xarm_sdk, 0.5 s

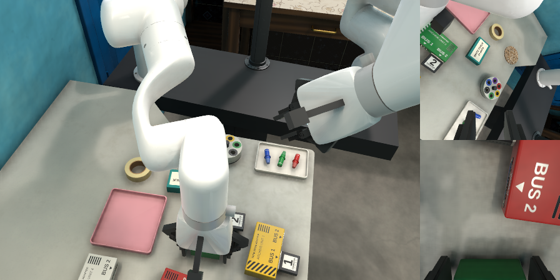R 652 47 23, 0 0 -100, 11 -99 0, 76. L 486 156 258, -14 -65 -75, -62 -53 58, 30. Camera 961 149 719, -64 -19 -75, -29 96 0
right.set_servo_cartesian([651.9, 46.5, 23.3, -179.8, 0.1, 6.5])
right.set_gripper_position(726)
left.set_servo_cartesian([485.9, 156.3, 258.0, 142.4, -19.1, -35.0])
left.set_gripper_position(283)

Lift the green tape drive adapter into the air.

right.set_servo_cartesian([651.8, 46.5, 23.9, -179.9, 0.1, 6.7])
right.set_gripper_position(344)
